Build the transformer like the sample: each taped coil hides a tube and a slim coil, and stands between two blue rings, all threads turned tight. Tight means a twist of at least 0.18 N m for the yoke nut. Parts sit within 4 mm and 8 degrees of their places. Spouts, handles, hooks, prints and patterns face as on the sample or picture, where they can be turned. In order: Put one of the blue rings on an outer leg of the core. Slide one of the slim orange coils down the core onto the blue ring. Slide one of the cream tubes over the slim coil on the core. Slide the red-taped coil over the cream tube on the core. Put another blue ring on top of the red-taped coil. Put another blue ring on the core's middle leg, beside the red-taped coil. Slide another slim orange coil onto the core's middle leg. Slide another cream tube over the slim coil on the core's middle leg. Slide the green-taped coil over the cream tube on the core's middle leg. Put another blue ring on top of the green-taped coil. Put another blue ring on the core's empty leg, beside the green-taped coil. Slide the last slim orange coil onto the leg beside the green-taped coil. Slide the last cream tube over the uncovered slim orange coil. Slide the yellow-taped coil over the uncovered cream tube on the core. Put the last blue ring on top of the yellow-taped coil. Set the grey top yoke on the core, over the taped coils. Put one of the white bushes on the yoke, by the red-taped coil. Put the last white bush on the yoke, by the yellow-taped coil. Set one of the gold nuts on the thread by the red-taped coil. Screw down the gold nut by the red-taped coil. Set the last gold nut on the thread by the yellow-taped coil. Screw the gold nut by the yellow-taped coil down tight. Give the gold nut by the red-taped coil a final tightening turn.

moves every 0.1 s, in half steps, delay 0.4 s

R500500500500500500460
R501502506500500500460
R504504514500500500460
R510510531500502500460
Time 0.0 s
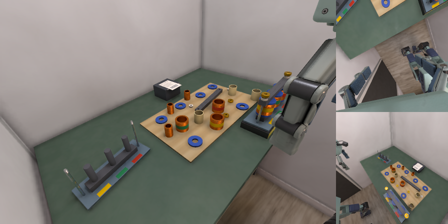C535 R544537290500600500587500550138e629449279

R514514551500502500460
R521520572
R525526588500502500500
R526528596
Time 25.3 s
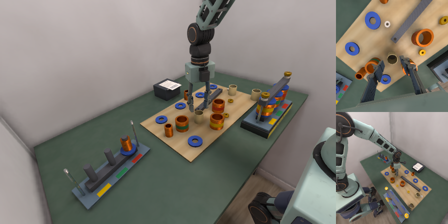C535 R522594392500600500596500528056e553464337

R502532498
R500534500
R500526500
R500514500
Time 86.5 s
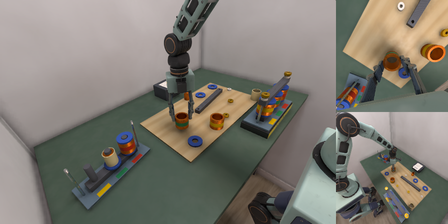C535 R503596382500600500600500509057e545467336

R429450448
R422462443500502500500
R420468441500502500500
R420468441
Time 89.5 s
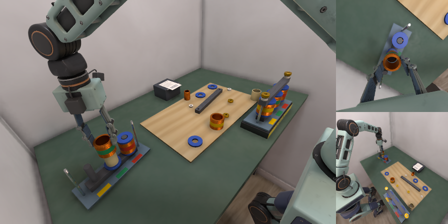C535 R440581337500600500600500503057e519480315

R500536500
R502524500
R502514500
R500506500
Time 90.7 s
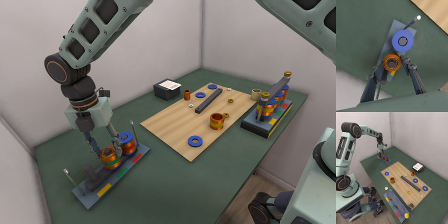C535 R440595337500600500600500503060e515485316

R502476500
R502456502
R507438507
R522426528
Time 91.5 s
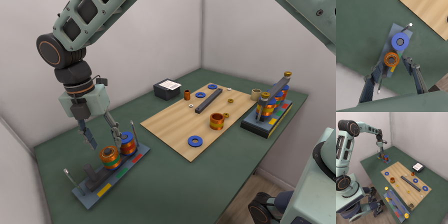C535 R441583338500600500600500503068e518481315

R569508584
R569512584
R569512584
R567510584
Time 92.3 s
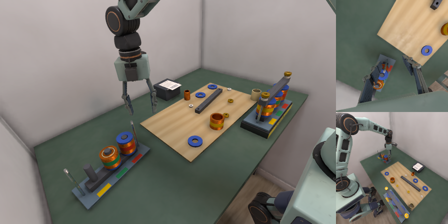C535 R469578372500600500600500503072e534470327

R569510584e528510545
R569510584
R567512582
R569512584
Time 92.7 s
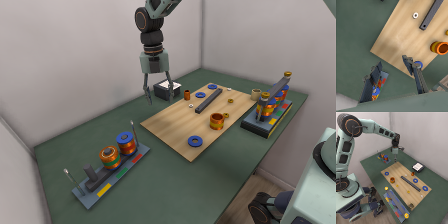C535 R484580390500600500600500503072e540470335

R569510584
R569510584
R567512582
R569512584
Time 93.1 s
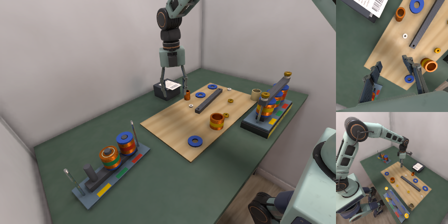C535 R500583409500600500600500503072e545473345

R569512584
R569514582
R564516581
R555522570
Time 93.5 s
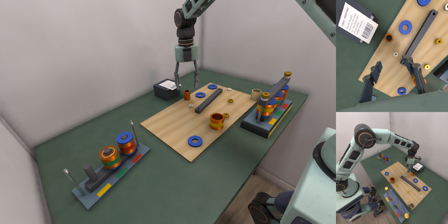C535 R515585428500600500600500503072e551479355

R543528551
R522528528
R507522509
R500512500
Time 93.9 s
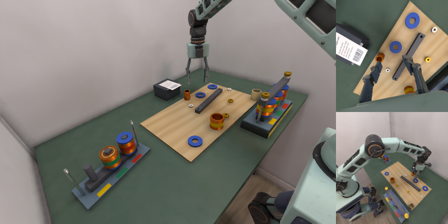C535 R530588446500600500600500503072e556489366

hold
R498500500
hold
R500502500
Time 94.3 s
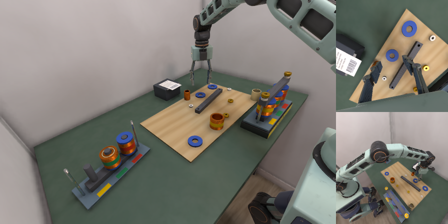C535 R534594451500600500600500503072e559496371

R500508500
R500520500
R500538500
R502552500
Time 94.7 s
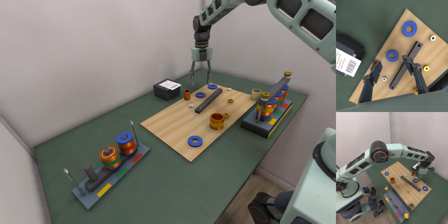C535 R534594451500600500600500503072e558496371

R500556500
R500550500
R500534500
R500520500
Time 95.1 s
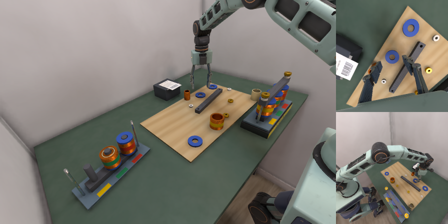C535 R534600451500600500600500503072e558498372

R500508500
R500504500
hold
R500500500500500500479
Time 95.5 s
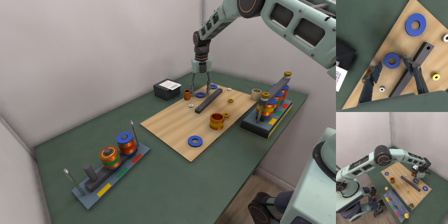C535 R534610451500600500600500503072e557503374

hold
hold
hold
hold
hold
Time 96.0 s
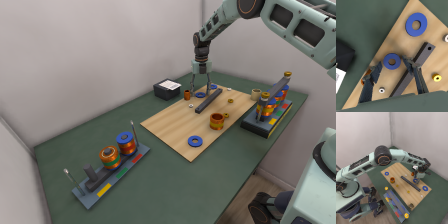C535 R534610451500600500600500503072e557504375

R500498500500500500494
R500490500
R500478500
R498456498
R495436495
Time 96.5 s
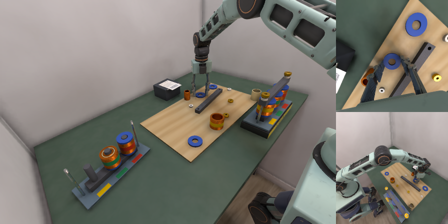C535 R534610451500600500600500503056e557504375

R483420480
R471416463
R455430443
R443450430
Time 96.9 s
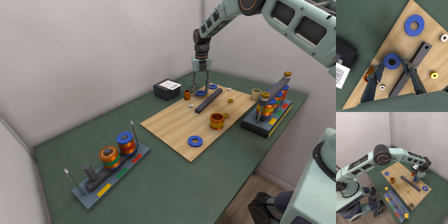C535 R534605451500600500600500503056e558501373

R434470421
R431480418
R431486418
R431486416
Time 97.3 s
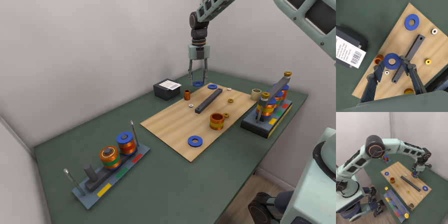C535 R528588443500600501600500503056e556488365

R433486418
R433484416
R433486418
R432486420
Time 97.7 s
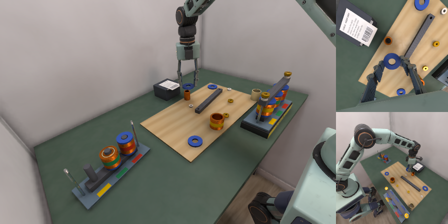C535 R513583425500600501600500503056e550478354

R431486418
R431486416
R433486418
R431484418
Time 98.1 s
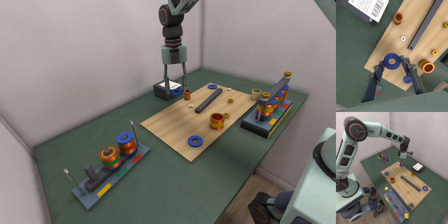C535 R498580407500600501600500503056e545472343

R433486418
R433486418
R431486418
R431486418
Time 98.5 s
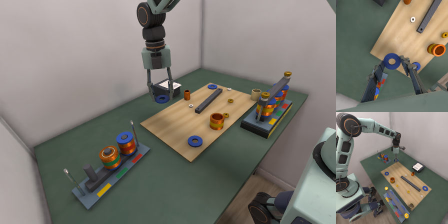C535 R483577388500600501600500503056e541469334

R433486418
R431486416e473510477
R431490416
R434496420
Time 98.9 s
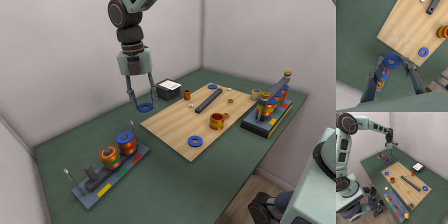C535 R468574370500600501600500503056e535469326

R438518423
R443540432
R462556456
R481560478
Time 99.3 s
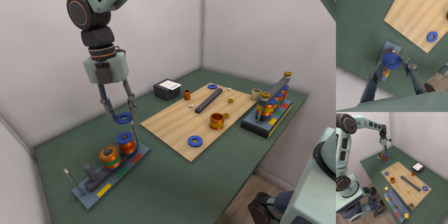C535 R453571352500600501600500503056e529472320

R495548493
R500530498
R500512500
hold
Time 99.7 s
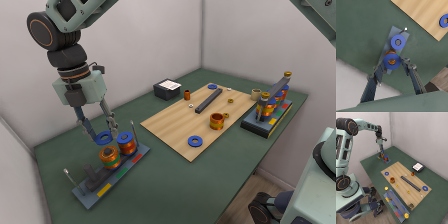C535 R441578337501600501600499503056e520478315

hold
hold
hold
hold
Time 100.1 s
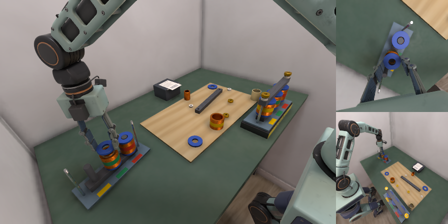C535 R440586336500600500600500503056e518481315

R500498500
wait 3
R500504500
R498508502
R498512502
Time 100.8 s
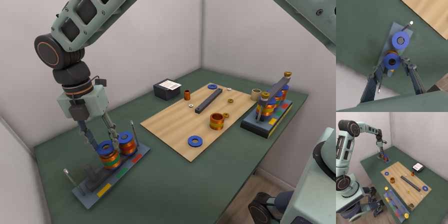C535 R440585336500600500600500503056e518481315

R500512500
R500512500
R500512500
R500512500
R500508500
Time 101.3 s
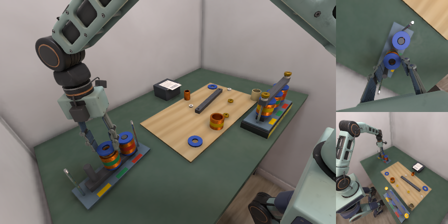C535 R440587337500600500600500503056e517482316

R500504500
hold
hold
R500500500500500500512
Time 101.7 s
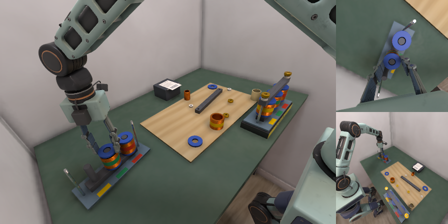C535 R440590337500600500600500503056e517483316

hold
hold
hold
R500498500
R500490500
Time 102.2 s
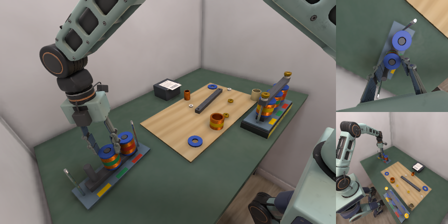C535 R440590337500600500600500503056e516483316

R502476500
R510458503
R525450509500498500504
R557466519
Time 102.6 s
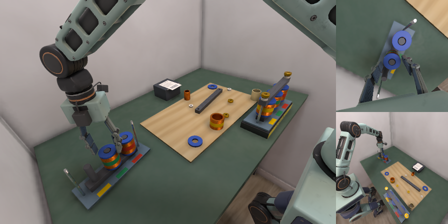C535 R440590337500600500600500503068e516483316

R588492529
R601506536500498500500
R603510534
R603512534500498498500
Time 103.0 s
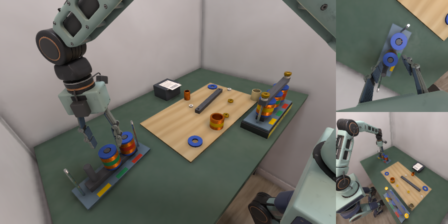C535 R443582337500600500600500504071e520478315

R605512535500496498500
R603512534
R601512532500498498500
R603512534
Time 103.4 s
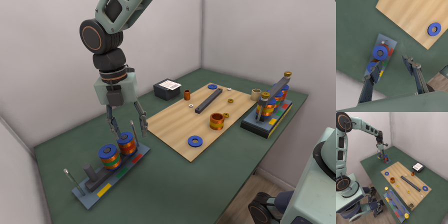C535 R463582344499600500600501505072e534467317

R603514536500498498500
R599522534
R592534529500498498500
R571546521500498498500
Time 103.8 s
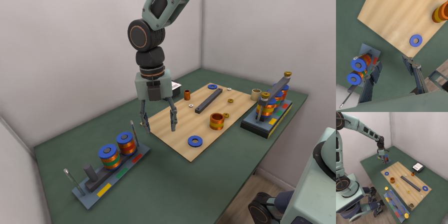C535 R486585352499600500600501507072e546460318

R544552515
R519544508
R504528501
R500512498
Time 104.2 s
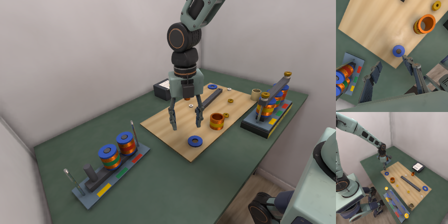C535 R508590359499600500600501509072e555457320

hold
R500500500
hold
R498502500
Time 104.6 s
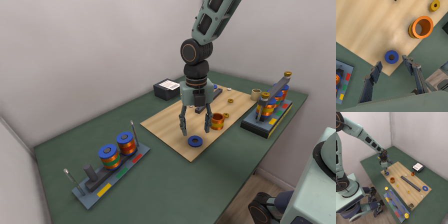C535 R514599361500600500600500509072e552459325

R498510500
R498520500
R500534500
R500544500
R500538500
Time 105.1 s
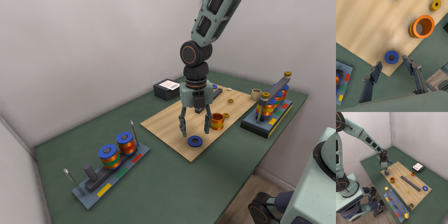C535 R514600361500600500600500509072e552459325

R500524500
R500510500
hold
hold
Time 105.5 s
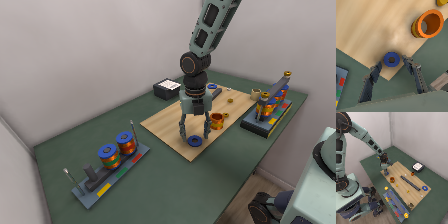C535 R514608361500600500600500509072e548463329

R500500500500500500479
hold
hold
hold
R500498500
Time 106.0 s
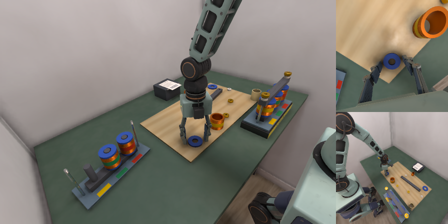C535 R514610361500600500600500509072e546464331

R500490500
R500478500500500500494
R498458498
R492440497
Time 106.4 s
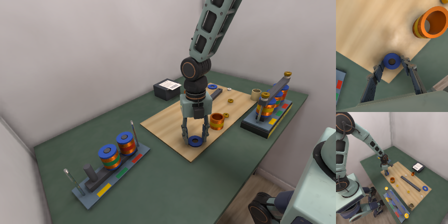C535 R514610361500600500600500509057e546465331

R479424491
R460418483
R438434469
R419454464500502500500
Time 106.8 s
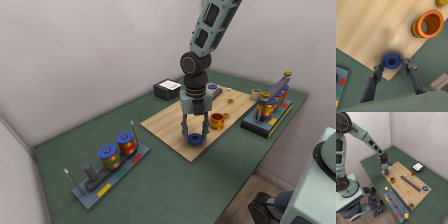C535 R514605361500600500600500509057e549462328

R406472459
R404484455498502500500
R404492455498504500500
R404492455
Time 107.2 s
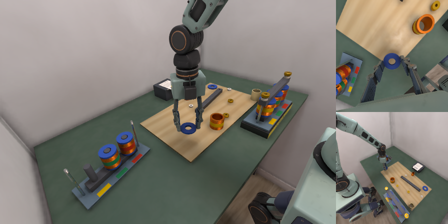C535 R505589357500600500600500509057e554457319

R404492455500502502500
R404492455
R402490456500502502500
R404490457
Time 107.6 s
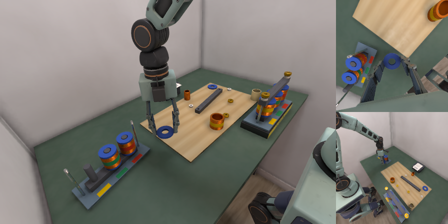C535 R485584347501600500600499507057e545460316

R404490455500502502500
R404492455500502502500
R404494455500502502500
R410500459500502502500
